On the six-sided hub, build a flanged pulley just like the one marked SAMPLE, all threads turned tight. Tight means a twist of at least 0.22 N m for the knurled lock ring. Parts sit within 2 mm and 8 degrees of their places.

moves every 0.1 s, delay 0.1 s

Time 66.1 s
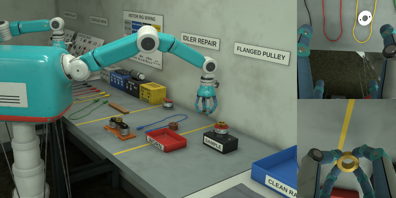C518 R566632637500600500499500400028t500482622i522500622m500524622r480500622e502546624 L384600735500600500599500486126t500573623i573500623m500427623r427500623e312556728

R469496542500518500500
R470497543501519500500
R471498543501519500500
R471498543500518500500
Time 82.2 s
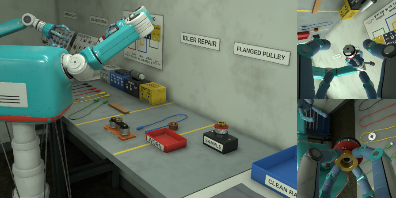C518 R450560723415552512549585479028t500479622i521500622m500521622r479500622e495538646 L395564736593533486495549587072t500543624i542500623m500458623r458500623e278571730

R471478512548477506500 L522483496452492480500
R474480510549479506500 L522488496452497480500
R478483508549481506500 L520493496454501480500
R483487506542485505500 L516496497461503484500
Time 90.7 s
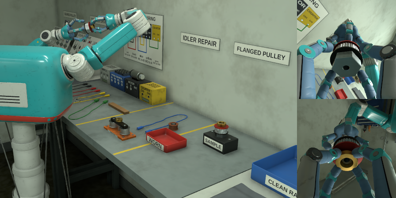C518 R434549731404526513475451416028t500480622i521500622m500521623r479500622e492538652 L420553733596474486479408533060t500537623i537500623m500463623r463500623e310606726

R500497498554486494500i463501471m498461471r538501471 L500499498445515507500
R499497499554486494500i463501471m498461471r538501471 L499499499444515507500
R499497499554486493500i463501471m498461471r538501471 L499498499445515507500
R500498499554485493500i463501471m498461471r538501471e500499500 L500498499444515507500
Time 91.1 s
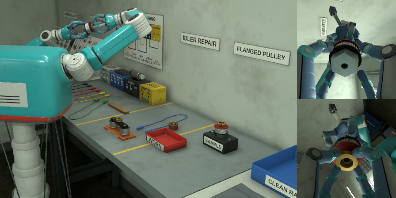C518 R433549731404526514494530405028t500480622i521500622m500522623r479500622e494540652 L420553733595473486503463593060t500537623i537500623m500463623r463500623e306601728

R500498498554485494500i463501472m498461471r538501472 L500498498444515507500
R500497498554485494500i463501472m498461471r538501472e499499500 L499499498445515507500
R500498499554485494500i463501471m498461470r538501471 L499499499445515507500
R499497499554485494500i463501471m498461471r538501471e500500500 L500498499445515507500
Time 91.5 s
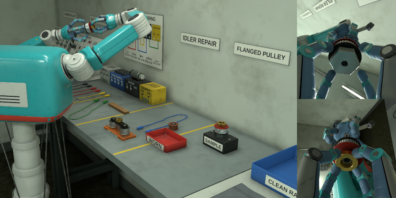C518 R434549731404526513518589458028t500480622i521500622m500522623r479500622e493540652 L420553733596473487524545586060t500537623i537500623m500463623r463500623e303594730

R500498499554486494500i463501472m498461471r538501471 L500498498445515507500
R500498498554486494500i463501471m498461471r538501471e500499499 L499498498445515507500
R500498498554485493500i463501472m498461471r538502471 L499499498445515507500
R499497498554485493500i463501472m498461471r538502471e499499500 L500498499445515507500
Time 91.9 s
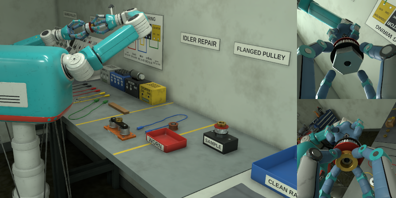C518 R433549731404526513529587539028t500480622i521500622m500522623r479500622e494540652 L420553733596474487528594517060t500537623i537500623m500463623r463500623e300588732

R500497499554485494500i463502472m498461471r538502471 L500498499445515506500
R500497499553486494500i463502472m498461471r538502471 L500499499447514506500
R500498499544488495500i463502472m498461471r538502471 L499499499456512506500
R500498498533491496500i463502472m498461471r538502471 L499498499467509504500
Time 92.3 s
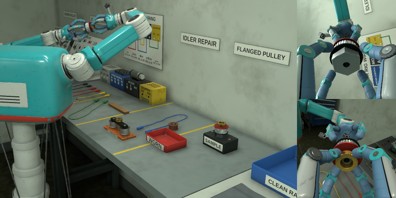C518 R434549731404526514522533592028t500480622i521500622m500521623r479500622e494541652 L420553733596474487514580442060t500537623i537500623m500463623r463500623e299585732

R500498498519495498500i463502472m498461471r538502471 L500498498482505502500
Ri463502472m497461471r539502471 L500499498494502501500
Ri463502472m497461471r539502471
R499497499i463502472m497461471r539502471
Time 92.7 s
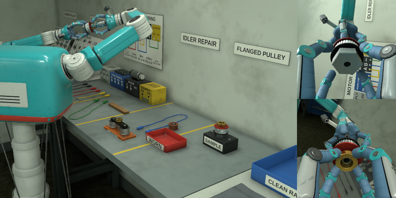C518 R434549731404526514518517597028t500480622i521500622m500521623r479500622e494542652 L420553733596474487509569428060t500537623i537500623m500463623r463500623e299584732

Ri463502472m497461471r539502471 Lt500497500i496500500m500504500r504500500
Ri463502472m497461471r539502471 Lt500496500i495500500m500505500r505500500
Ri463502472m497461471r539502471 Lt500496500m500505500r505500500
Ri464502472m497461471r539502471 Lt500496500i495500500m500505500r505500500
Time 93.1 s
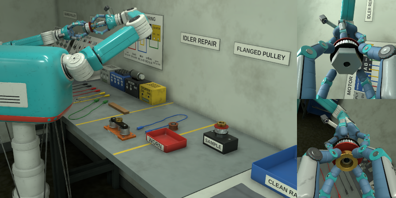C518 R433549731404526514518517597028t500480622i521500622m500521623r479500622e494541652 L420553733596474487509570429053t500533623i533500623m500467623r467500623e299584732

Ri464502472m497461471r539502471 Lt500496500i495500500m500505500r505500500
Ri464502472m497461471r539502471 Lt500496500m500505500r505500500
Ri464502472m497461471r539502471 Lt500496500i495500500m500505500r505500500
Ri464502472m497461471r539502471 Lt500496500i501500500m500505500r505500500
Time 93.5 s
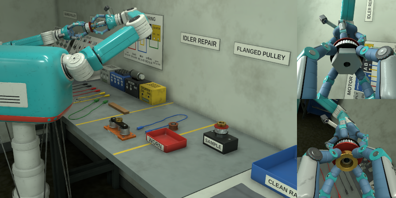C518 R434549731404526514519517597028t500480622i521500622m500521623r479500622e494541652 L420553733596474487509570429043t500529623i529500623m500472623r472500623e299584732

Rt499527483i464502472m497461471r539502471 Lt500501500m500505500r505500500
Ri464502472m497461471r539502471 Lt500494498i489500497m500510497r509500497
Ri464502472m497461471r539502471 Lt500482493i473500488m500526487r525500488
Ri464502472m497461470r539502471 Lt500472485i462500477m500538475r537500476
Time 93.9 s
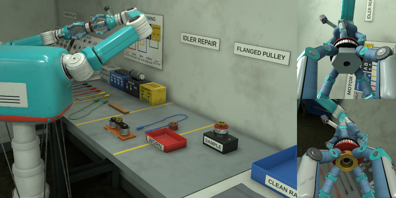C518 R433549731404526514518517597028t500480622i521500622m500521623r479500622e494541652 L420553733596474487509570429039t500527623i526500622m500475623r475500623e299584732

R500498498499500501500i464502472m497461470r539502471 L500498498502500500500t500471483i461500474m500539471r539500472
R500498498489503502500i464502472m497461470r539502470 L500498499511497498500m500539472
R500498499476507504500i464502472m497461470r539502470 L500498499523494497500t500472484i462500475r538500473
R500497499463510505500i464502472m497461470r539502470 L499498499536490496500
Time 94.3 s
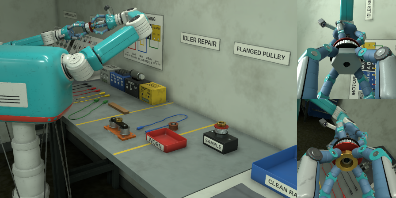C518 R434549731404526514522535591028t500480622i521500622m500521623r479500622e494541652 L421553733596474487514581442037t500526622i526500622m500476622r476500622e300585732

R500497498453513506500i464502472m497461470r539502471 L499498498545488495500e503509499
R500497498449514507500i464502472m497461470r539502470 L500499498548487494500
R500498499449515507500i464502472m497461470r539502470 L500499499548487494500
R500497499449515507500t499527483i464502472m497461470r539502470 L500499499549487494500
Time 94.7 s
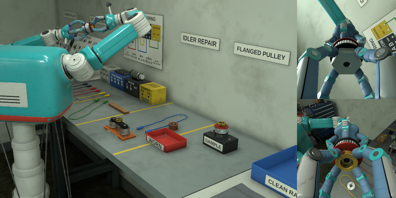C518 R434549731404526514529588538028t500480622i521500622m500522623r479500622e492538652 L421553733596474487528596511037t500526622i526500622m500476622r476500622e301589732

R500497498449514507500t499527483i464502472m497460470r539502470e498496499 L499499499549487494500
R500497498449514507500t499527483i464502472m497461470r539502470 L499499499549487494500
R500497498448515507500t499527483i464502472m497461470r539502470 L500499499549487495500
R500497498448515507500t499527483i464502472m497461470r539502470 L499499499549486495500
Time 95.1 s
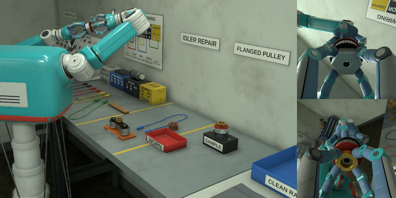C518 R433549731404526514518590460028t500480622i521500622m500522623r479500622e491535651 L421552733596474486527558577037t500526622i526500622m500476622r476500622e303593731

R500497498448514508500t499527483i463502472m497460470r539502470 L499499499549486494500
R500497498449514508500t499527483i463502472m497460470r538502471 L500499499549487494500
R501498498448514507500i463502472m497460470r538502471 L500499500549487495500
R500497498448514507500i463502472m497460470r538502471 L499499500549486495500
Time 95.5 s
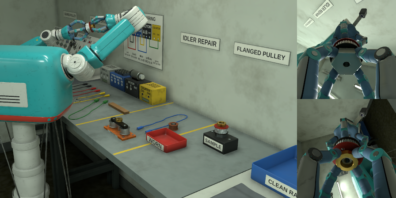C518 R434549731404525514495535407028t500479622i521500622m500521623r479500622e488532651 L421553733596474486511488599037t500526622i526500622m500476622r476500622e306599729

R499497498449514506500i463502472m497460470r538502471e497497500 L499499500549486494500
R500497497448514506500i463502472m497461470r538502471e500500500 L499499500549486494500
R501498497448514507500i463502472m497461470r538502471e501500500 L500499500548486494500
R500497497449514507500i463502472m497461470r538502471e501500500 L499498500549487495500
